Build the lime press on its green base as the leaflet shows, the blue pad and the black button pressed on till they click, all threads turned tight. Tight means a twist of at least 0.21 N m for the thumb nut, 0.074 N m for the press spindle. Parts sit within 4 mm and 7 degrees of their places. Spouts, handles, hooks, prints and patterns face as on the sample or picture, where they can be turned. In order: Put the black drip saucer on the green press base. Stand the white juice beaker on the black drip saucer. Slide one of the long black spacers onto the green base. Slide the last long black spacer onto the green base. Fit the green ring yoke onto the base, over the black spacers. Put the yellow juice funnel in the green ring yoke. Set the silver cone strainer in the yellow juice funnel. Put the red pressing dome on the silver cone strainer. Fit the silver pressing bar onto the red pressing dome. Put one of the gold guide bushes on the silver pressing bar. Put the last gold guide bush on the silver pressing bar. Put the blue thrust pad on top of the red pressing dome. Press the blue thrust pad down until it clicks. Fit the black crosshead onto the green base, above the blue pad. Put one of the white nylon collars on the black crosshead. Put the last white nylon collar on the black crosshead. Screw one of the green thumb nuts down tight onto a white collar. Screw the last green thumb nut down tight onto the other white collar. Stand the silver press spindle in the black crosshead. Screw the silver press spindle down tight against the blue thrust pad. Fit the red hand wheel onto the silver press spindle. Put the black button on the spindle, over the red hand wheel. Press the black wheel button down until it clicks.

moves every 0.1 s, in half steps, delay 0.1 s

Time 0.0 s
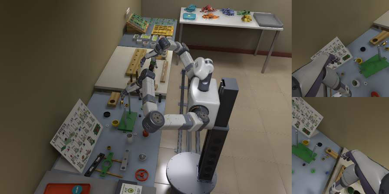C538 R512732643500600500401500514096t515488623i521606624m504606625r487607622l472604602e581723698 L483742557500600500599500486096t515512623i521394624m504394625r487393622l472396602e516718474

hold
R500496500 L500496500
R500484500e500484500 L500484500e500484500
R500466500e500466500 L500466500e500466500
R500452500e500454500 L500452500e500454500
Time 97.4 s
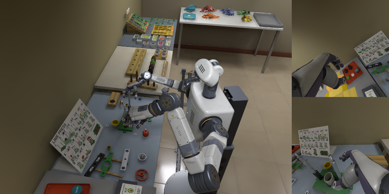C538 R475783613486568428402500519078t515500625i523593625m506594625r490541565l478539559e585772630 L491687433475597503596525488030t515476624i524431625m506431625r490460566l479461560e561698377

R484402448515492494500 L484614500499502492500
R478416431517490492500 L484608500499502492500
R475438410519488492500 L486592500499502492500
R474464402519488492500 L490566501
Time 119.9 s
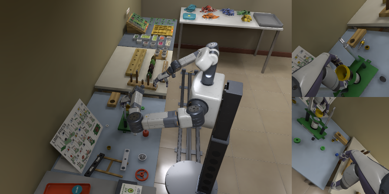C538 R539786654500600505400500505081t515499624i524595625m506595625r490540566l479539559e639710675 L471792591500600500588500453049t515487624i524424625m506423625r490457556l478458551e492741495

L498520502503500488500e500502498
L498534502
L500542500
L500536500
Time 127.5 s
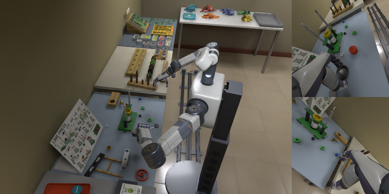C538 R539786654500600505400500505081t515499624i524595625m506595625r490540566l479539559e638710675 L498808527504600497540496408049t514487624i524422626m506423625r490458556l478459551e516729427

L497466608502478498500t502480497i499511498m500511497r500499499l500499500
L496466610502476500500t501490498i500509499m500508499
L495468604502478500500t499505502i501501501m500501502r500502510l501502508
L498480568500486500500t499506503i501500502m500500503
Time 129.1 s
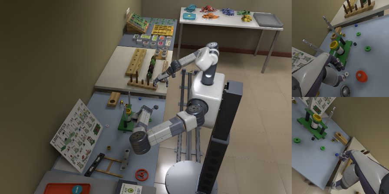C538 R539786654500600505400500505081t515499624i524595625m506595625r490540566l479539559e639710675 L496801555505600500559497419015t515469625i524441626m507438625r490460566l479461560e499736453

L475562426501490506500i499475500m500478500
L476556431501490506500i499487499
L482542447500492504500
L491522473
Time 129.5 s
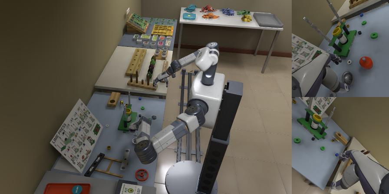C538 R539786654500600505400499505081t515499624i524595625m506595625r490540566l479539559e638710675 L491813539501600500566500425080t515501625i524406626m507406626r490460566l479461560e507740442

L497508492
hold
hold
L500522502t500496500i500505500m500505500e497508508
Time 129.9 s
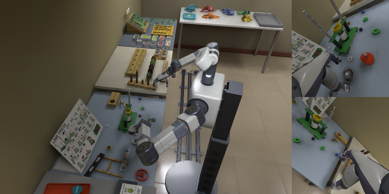C538 R539786654500600505400500505081t515499624i524595625m506595625r490540566l479539559e639710675 L490815537500600500566500425081t515501625i524405625m507406626r490460566l479461560e508741439

L500544502e497516512
L500552502t500496500i500505500
L500544502t500496500i500505500m500505500
L500534500t500496500i500505500m500505500
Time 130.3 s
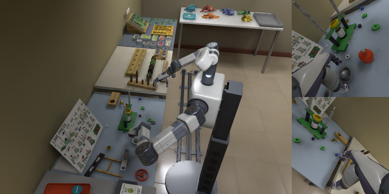C538 R539786654500600505400500505081t515499624i524595625m506595625r490540566l479539559e638710675 L490823538500600500566500425072t515497625i524410625m507410626r490460566l479461560e508744441

L502526500t500496500i500505500m500505500
Lt500496500i500505500m500505500
L500504500t500496500i500505500m500505500
Lt500496500i500505500m500505500
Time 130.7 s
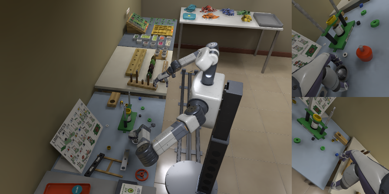C538 R539786654500600505400500505081t515499624i524595625m506595625r490540566l479539559e638710675 L490828538500600500566500425060t515492625i524417625m506417626r490460566l479461560e508747442

Lt500496500i500505500m500506500
Lt500496500i500505500m500506500
Lt500501500i500505500m500506500
Lt500499500i500501500m500501499
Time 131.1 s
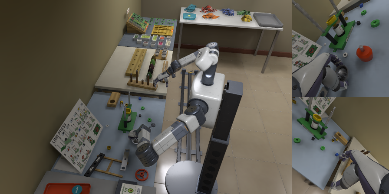C538 R539786654500600505400500505081t515499624i524595625m506595625r490540566l479539559e638710675 L490828538500600500566500425053t515490625i524422625m506422626r490460566l479461560e508747442

Lt500491500i499502500m500503499r500500499l500500499
Lt501481498i499505499m500505498r500500497l501500497
Lt501478497i499508499m500509498
Lt501481497r500500497l501499497
L500500500t501480497i499511498m499512497r500500497l501500497
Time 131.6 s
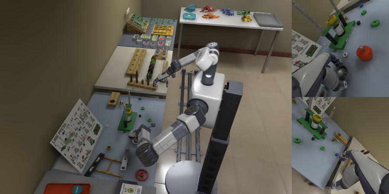C538 R539786654500600505400500505081t515499624i524595625m506595625r490540566l479539559e638710675 L490828538500600500566500425050t515488625i524422625m506423625r490460564l479461557e508747442

hold
Lr500500497l500500498
hold
Lt500480497m500511497r500499497l500500498
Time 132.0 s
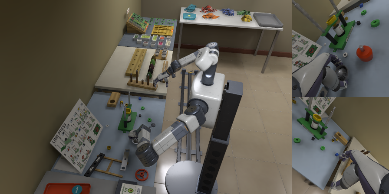C538 R539786654500600505400500505081t515499624i524595625m506595625r490540566l479539559e638710675 L490828538500600500566500425050t516488624i524423625m506423625r490460560l479461554e508747442

hold
L500498500r500499498l500499498
L500484500
L500466502500498502500
L499438510502496502500r499499499l500499499
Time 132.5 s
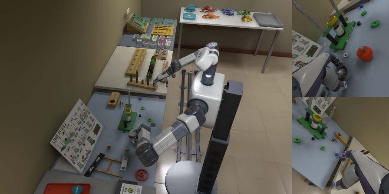C538 R539786654500600505400500505081t515499624i524595625m506595625r490540566l479539559e638710675 L490826538500600500566500425050t515488624i524423625m506423625r490459557l479460552e508746442

L501422526502494502500e485474508
L499430560503488504500e468490544
L501454593503482504500r500499499l500499500e456514581
L503458605504484502500
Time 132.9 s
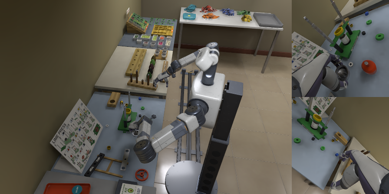C538 R540785654500600505400499505081t515499624i524595625m506595625r490540566l479539559e638710675 L490812546498600502571503430050t515488624i524423625m506423625r490458556l478459551e505743445

L507450606502488502500
L510442600500490500500
L508440596498490498500e467490607
L490444596498488498500e471478607
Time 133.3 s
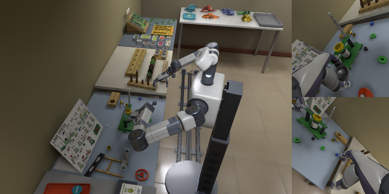C538 R539786654500600505400500505081t515499624i524595625m506595625r490540566l479539559e638710675 L491802568497600502577504437050t515488624i524423625m506423625r490457556l478458551e497746466

L466456593498486498500
L437474583498484498500
L419490567498482498500
L420502544500482498500
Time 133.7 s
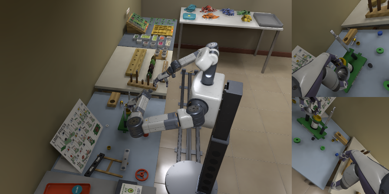C538 R539786654500600505400500505081t515499624i524595625m506595625r490540566l479539559e638710675 L482794586499600500584501446050t515488624i524423625m506423625r490457556l478458551e492742487

L432508528500486498500e502496536
L460508511
L486504502
L498502498
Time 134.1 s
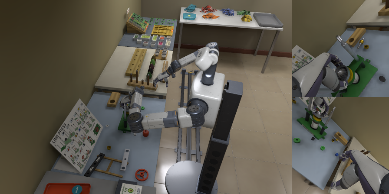C538 R539786654500600505400500505081t515499624i524595625m506595625r490540566l479539559e638710675 L471795592501600500588499453050t515488624i524423625m506423625r490457556l478458551e493741496

hold
L500500500
L500508500
L500514500
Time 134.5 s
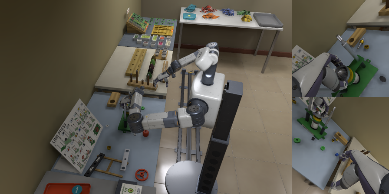C538 R539786654500600505400500505081t515499624i524595625m506595625r490540566l479539559e638710675 L471795591500600500588500452050t515488624i524423625m506423625r490457556l478458551e493742496

L502516500
L502514502
L500508502
hold
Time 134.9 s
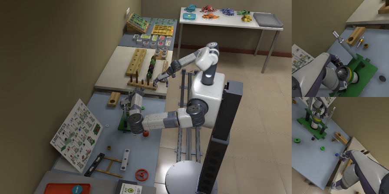C538 R539786654500600505400500505081t515499624i524595625m506595625r490540566l479539559e638710675 L471799592500600500588500452050t515488624i524423625m506423625r490457556l478458551e493743496

hold
L498500500498498500500t500485498i499507499m501508498
L498498500t500495500i500503500m500503500
L500498500500500500500t500501500i500499500m500499500
Lt500503500i500497500m499497500
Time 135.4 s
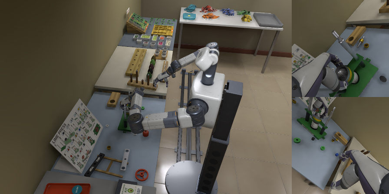C538 R539786654500600505400500505081t515499624i524595625m506595625r490540566l479539559e638710675 L471798592500600499588500453050t515488624i523423625m506423625r490457556l478458551e493743497

Lt500504500i500495500m500495500
L500494500t500510500i500487500m500486500r500500503l501502503
L502472500t500506500i500489500m500489500r500501504l500501503
L508452497t500503500i500493500r500502507l501502505
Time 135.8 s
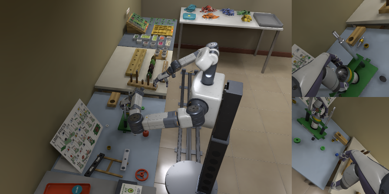C538 R539786654500600505400500505081t515499624i524595625m506595625r490540566l479539559e638710675 L471798592500600500588500453058t515492624i524419625m506419626r490457556l478458551e493743496

L539450481500502502500m500499500r500501504l500501503e492476483
L569462464r500499503l500500502e494484469
L589476453498502502500r500500502l500500502e496492465
L591488449498504502500r500500502e500502468
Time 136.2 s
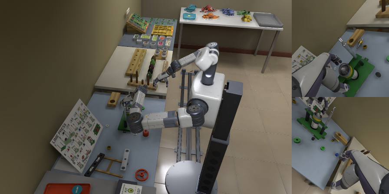C538 R539786654500600505400500505081t515499624i524595625m506595625r490540566l479539559e638710675 L478789588499600500588501452072t515497624i524410625m506410626r490459563l478460556e492739493

L587506446498506500500e502508464
L580524441498508498500r500500502l501500502e505516456
L556548436500510496500r500501501e511524441
L536570436500512496500r500501501e517532430
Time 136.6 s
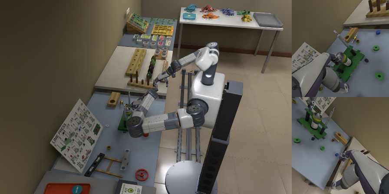C538 R539786654500600505400499505081t515499624i524595625m506595625r490540566l479539559e638710675 L494788578498600499586501449072t515497624i524410625m506410626r490459564l478460558e492741484

L530576433500514496500l500501501e521532426
L532572434500512498500e525530429
L531558443500510500500e524524440
L528544455500508500500e520516454
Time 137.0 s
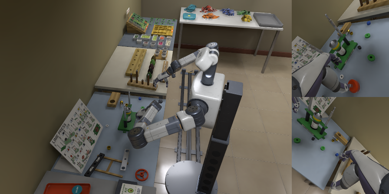C538 R539786654500600505400500505081t515499624i524595625m506595625r490540566l479539559e639710675 L503802565500600500581500442072t515497624i524410625m506410626r490460566l479461560e496747469

L517524476
hold
hold
L500500500
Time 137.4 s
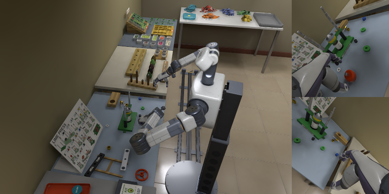C538 R540786654500600505400500505081t515499624i524595625m506595625r490540566l479539559e638710675 L507810557500600500579500438072t515497624i524410625m506410626r490460566l478461560e499750463

L500504500t500496500i500505500m501505500
L500526500
L500550500t500496500i500505500m500505500
L500562500t500496500i500505500m500505500
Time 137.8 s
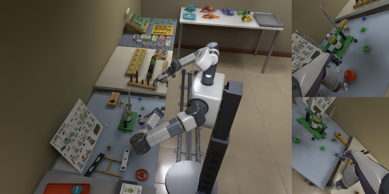C538 R540786654500600505400500505081t515499624i524595625m506595625r490540566l479539559e638710675 L507810557500600500579500438068t515495625i524412625m506412626r490460566l478461560e499751463

L500560500t500496500i500505500m500505500
L500546500t500496500i500505500m500505500e508518503
L500530500t500496500i500505500m500506500e504510502
L498516500t500496500i500505500m500506500e502504500
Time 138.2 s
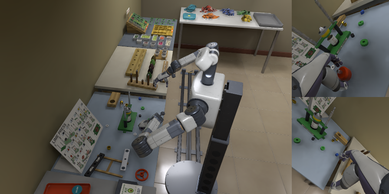C538 R539786654500600505400500505081t515499624i524595625m506595625r490540566l479539559e638710675 L508824557500600500579500438056t515490624i524419625m506419626r490460566l478461560e502756464

Lt500496500i500505500m500506500
Lt500496500i500505500m500506500
Lt500496500i500505500m500506500
Lt500495500i500505500m500506500
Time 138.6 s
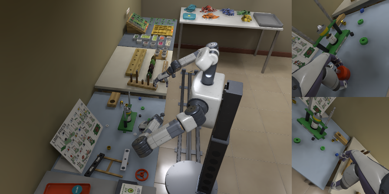C538 R539786654500600505400500505081t515499624i524595625m506595625r490540566l479539559e638710675 L507826557500600500579500438045t515486625i524425625m506426626r490460566l478461560e502757464

Lt500500499i500505500m500500499
Lt500496500i500502500m500503499
Lt501485498i499505499m500507497r500500498l501499498
Lt502475496i499509498m500512497r500500497l501500497
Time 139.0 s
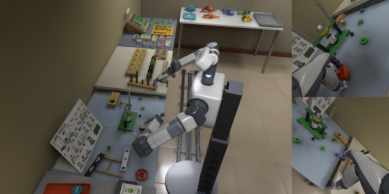C538 R539786654500600505400500505081t515499624i524595625m506595625r490540566l479539559e638710675 L507826557500600500579500438043t515487624i524429626m506429626r490460566l478461560e502757464

Lt502477495i499510497
Lt501477495i499512497m499513496r500500497l501500497
Lr500500497
L500498500l501500497
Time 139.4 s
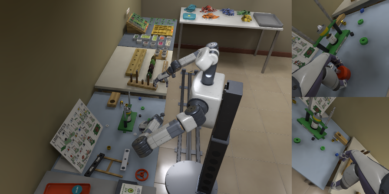C538 R539786654500600505400500505081t515499624i524595625m506595625r490540566l479539559e638710675 L507826557500600500579500438039t515484624i524429625m507430626r490460563l479461557e502757464

L500484500r500500497l500500498
L500464500
L498436502t501477495r500499497l500499498
L491416507498500502500e477456507
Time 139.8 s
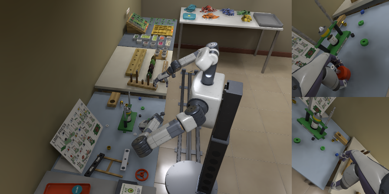C538 R539786654500600505400500505081t515499624i524595625m506595625r490540566l479539559e638710675 L507822557500600500579500438039t515484624i524429625m506430626r490460559l479461554e502756463

L470418531490500503500
L449434554481498504500t502476495i498512497r499499499l500499499
L446432564484496502500t502474494i498513497m500514495
L454418563490496501500
